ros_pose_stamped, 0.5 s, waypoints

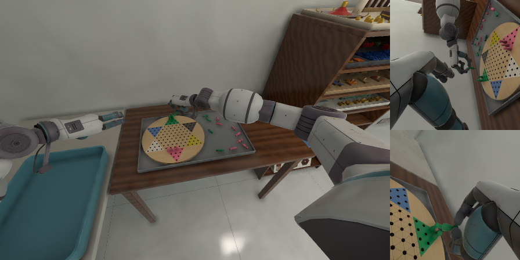R 866 -246 121, 45 5 -89, 71 59 39, 0, tips 24 44 134, 27 71 136, 9 56 79. L 730 112 266, 72 -24 -66, 12 97 -22, 119, tips 21 14 152, 30 -130 154, 6 -130 154. Base. Camera 187 -36 684, 62 -30 -72, -44 -90 0
right_pose: {position: {x: 0.8659, y: -0.2463, z: 0.1207}, orientation: {x: 0.435, y: 0.870, z: 0.124, w: 0.196}}
right_gripper: {position: 0.0000}
right_thumb: {thumb_x: 0.0240, thumb_y: 0.0437, thumb_z: 0.1337}
right_index: {index_x: 0.0269, index_y: 0.0709, index_z: 0.1361}
right_middle: {middle_x: 0.0086, middle_y: 0.0556, middle_z: 0.0789}
left_pose: {position: {x: 0.7302, y: 0.1121, z: 0.2662}, orientation: {x: 0.012, y: 0.910, z: -0.124, w: 0.395}}
left_gripper: {position: 0.1190}
left_thumb: {thumb_x: 0.0214, thumb_y: 0.0136, thumb_z: 0.1519}
left_index: {index_x: 0.0299, index_y: -0.1297, index_z: 0.1536}
left_middle: {middle_x: 0.0058, middle_y: -0.1302, middle_z: 0.1545}
base: {forward: 0.0000, left: 0.0000, turn_left: 0.000}

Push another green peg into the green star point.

right_pose: {position: {x: 0.9019, y: -0.1870, z: 0.1173}, orientation: {x: 0.208, y: 0.861, z: -0.057, w: 0.460}}
right_gripper: {position: 0.0003}
right_thumb: {thumb_x: 0.0250, thumb_y: 0.0540, thumb_z: 0.1285}
right_index: {index_x: 0.0290, index_y: 0.0613, index_z: 0.1304}
right_middle: {middle_x: 0.0085, middle_y: 0.0556, middle_z: 0.0787}
left_pose: {position: {x: 0.7308, y: 0.1122, z: 0.2663}, orientation: {x: 0.009, y: 0.910, z: -0.123, w: 0.395}}
left_thumb: {thumb_x: 0.0214, thumb_y: 0.0135, thumb_z: 0.1519}
left_index: {index_x: 0.0299, index_y: -0.1296, index_z: 0.1536}
left_middle: {middle_x: 0.0058, middle_y: -0.1301, middle_z: 0.1545}
base: {forward: 0.0002, left: 0.0002, turn_left: 0.000}
